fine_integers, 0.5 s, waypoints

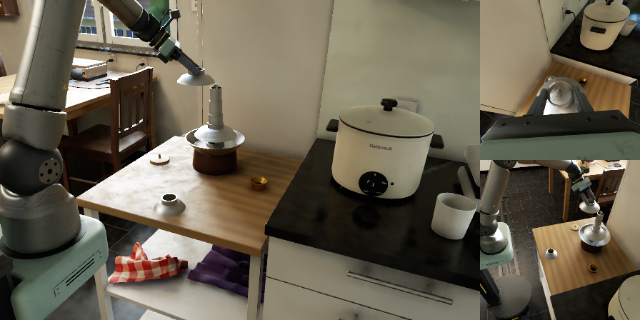R 626 -49 1176, 38 -66 -65, -87 -50 0, 50. Base. Camera -418 -610 1411, 85 32 -42, 37 -93 4
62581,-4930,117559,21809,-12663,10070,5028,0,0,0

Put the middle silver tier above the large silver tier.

68198,-9078,117010,21802,-12629,10162,3625,0,-3,0
